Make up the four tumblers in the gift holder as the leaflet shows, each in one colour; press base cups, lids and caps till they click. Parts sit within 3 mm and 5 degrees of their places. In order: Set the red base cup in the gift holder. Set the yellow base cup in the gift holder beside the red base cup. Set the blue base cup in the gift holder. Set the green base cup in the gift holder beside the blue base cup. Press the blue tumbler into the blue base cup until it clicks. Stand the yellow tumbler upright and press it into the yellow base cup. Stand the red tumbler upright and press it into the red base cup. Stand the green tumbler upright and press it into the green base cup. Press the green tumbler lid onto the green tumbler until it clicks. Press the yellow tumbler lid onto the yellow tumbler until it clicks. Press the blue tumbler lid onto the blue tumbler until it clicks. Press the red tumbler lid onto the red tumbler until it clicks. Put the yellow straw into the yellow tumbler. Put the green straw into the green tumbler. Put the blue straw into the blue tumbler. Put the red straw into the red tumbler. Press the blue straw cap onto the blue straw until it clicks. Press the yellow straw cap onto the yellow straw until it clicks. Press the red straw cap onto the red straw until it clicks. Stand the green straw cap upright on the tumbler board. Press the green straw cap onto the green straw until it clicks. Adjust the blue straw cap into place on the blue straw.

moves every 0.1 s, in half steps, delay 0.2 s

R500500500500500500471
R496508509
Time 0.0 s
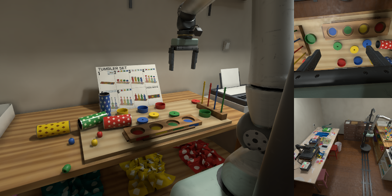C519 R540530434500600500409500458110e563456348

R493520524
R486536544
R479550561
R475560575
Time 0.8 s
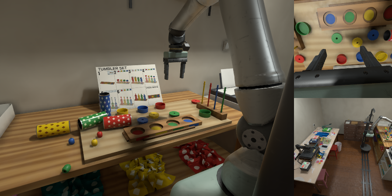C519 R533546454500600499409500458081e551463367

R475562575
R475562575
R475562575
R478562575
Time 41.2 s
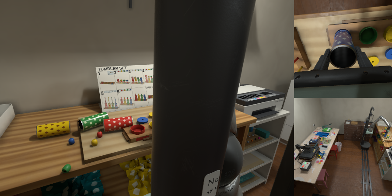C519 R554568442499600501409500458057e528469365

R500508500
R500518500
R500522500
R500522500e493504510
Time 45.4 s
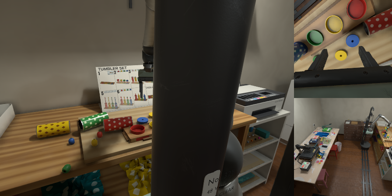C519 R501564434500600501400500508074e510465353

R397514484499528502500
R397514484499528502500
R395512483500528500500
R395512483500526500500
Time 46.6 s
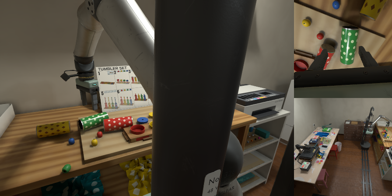C519 R431573424500600500425500566074e476480353

R394514485501528503500
R397514484501528503500
R397518484500528500500
R405530486500526500500
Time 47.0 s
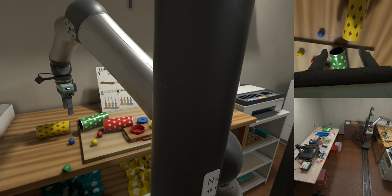C519 R408576420500600500441500581074e464492354

R420542489502524501500
R447544492501518503500
R477536498
R496520502
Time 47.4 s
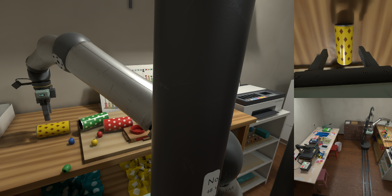C519 R387582417500600500458500591074e453510357

R500510500
R500502500500500500500
R500498500
hold
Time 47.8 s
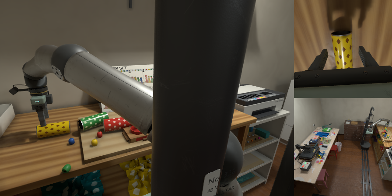C519 R384588417500600500462500592074e451514358

R503508499
R504520501
R503534499
R502546501
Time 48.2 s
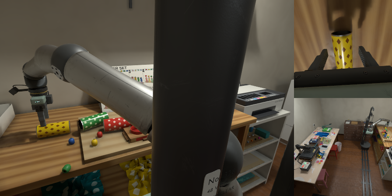C519 R384588417500600500462500592074e451514358

R500550500
R502550501
R500542500
R500530500
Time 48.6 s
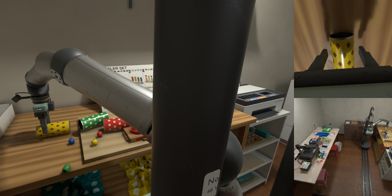C519 R385597417500600500462500592074e450517358

R500516500
R500506500
hold
R500500500
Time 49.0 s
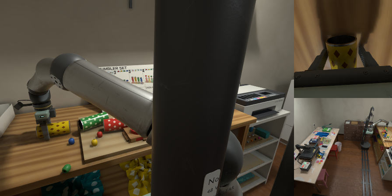C519 R385604417500600500462500592074e449520358

hold
R500500500500500500460
R500500500500500500460
R500500500500500500460
R500500500500500500490
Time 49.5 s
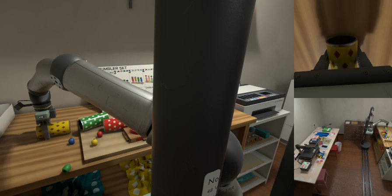C519 R385604417500600500462500592057e449520358

R500494500500500500490
R500482500500500500490
R500458500499502502500
R498432499496504509500
R501412498493506517500e526436494
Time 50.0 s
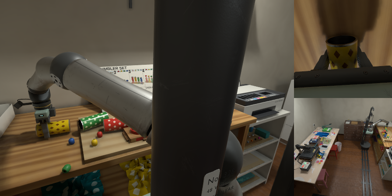C519 R385602417499600500462500592057e449519358

R508400498490508525500e539420493
R524402500489510529500
R550412501488510531500
R572430501488510531500
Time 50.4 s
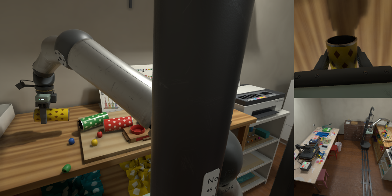C519 R385585417487599495466500594057e455506357

R585452503491510530500
R594472504491510530500
R600484503491510530500
R601488505491508530500
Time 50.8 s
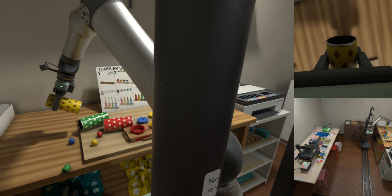C519 R402569417459591490475499597057e473484356

R601488505493508531500
R600488506494510530500
R601488505494510530500e564476503
R601488505493508531500
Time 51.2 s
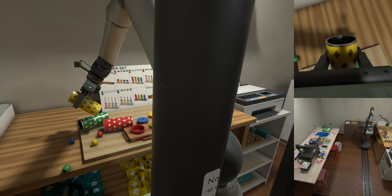C519 R425566418438577489482500598057e494472357

R600488506496510531500
R602486507497510532500
R600486506497508532500
R602486507497508532500
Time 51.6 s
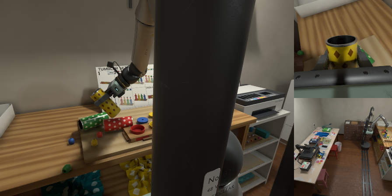C519 R447563419420560492490500600057e507467358

R602486507497510532500
R604486508497510532500
R605486507499508533500
R605486507500508532500
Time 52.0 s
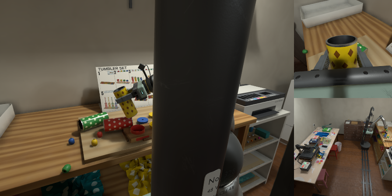C519 R470560421407538498498500600057e518468363

R605490507500510532500
R599502508500510532500e547542555
R588518507501508530500e552554562
R561528503501506523500e555548550
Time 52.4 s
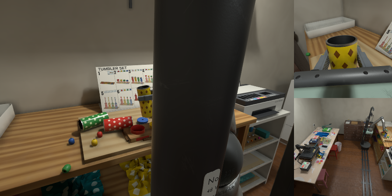C519 R494557422401514506506500600057e529473372

R529530501e540532530
R504522501e520516514
R497510501500500500500
hold
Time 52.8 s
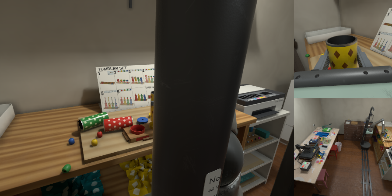C519 R504563423400500509509500600057e540482382

hold
hold
R501508503
R501516503502500501500
R501520503
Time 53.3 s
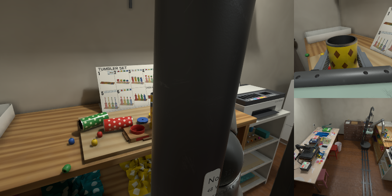C519 R504564423400500510510500600057e541483383

R500520500
R500516500
R500512500
hold
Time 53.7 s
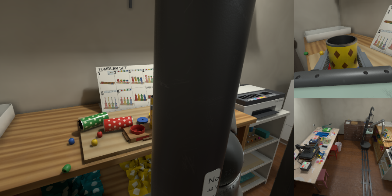C519 R504568423400499510510499600057e542486386

hold
hold
R500508500
R500516500
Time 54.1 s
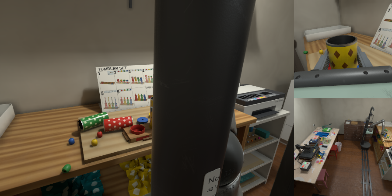C519 R504570423400499510510499600057e542488387

R500518500
R500518500
R500518500
R500518500
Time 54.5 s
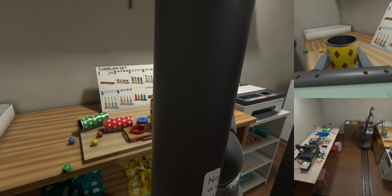C519 R504572423400499510510499600057e542490389

R500520500
hold
R502512501
R502506501
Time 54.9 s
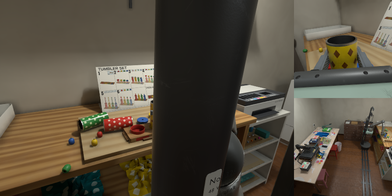C519 R504574423400498509509499600057e543491390

hold
hold
R500506500499500497518
hold
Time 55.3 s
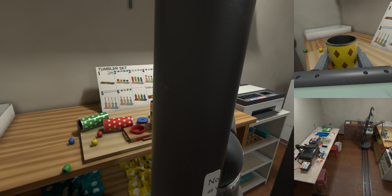C519 R504574423400498509509499600057e543491390

hold
R500500500
R502498501
R504490501
